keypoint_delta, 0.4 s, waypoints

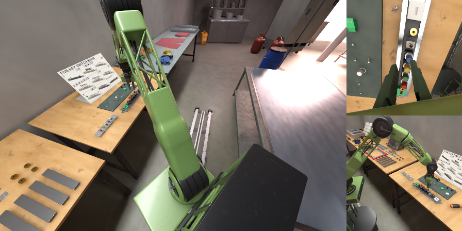R -358 591 854, 0 100 0, 100 0 9, 26. Base. Camera 676, 0 74 68, 100 0 0

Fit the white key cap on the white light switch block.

R398526479507500481495500519 B500500500
